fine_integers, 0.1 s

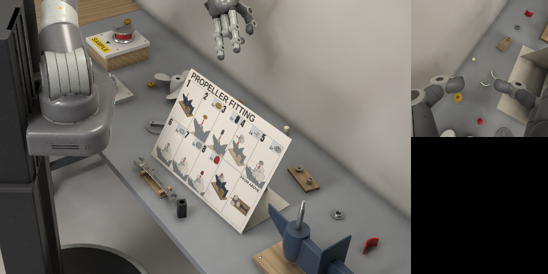R 547 340 330, 56 -30 -78, -46 -89 1, 47, tips 0 -36 158, 30 123 158, 0 34 160, -30 123 158. Base. Camera 319 -1369 1308, 6 78 -62, 100 -3 5
54725,33987,32982,27341,-6551,9676,4719,0,-3646,15800,3034,12328,15834,0,3403,16020,-3034,12328,15834,0,0,0

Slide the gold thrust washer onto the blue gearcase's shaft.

53656,36526,28389,27795,-5922,9592,4809,0,-3687,15790,3034,12494,15674,0,3430,16021,-3034,12495,15674,27,0,4
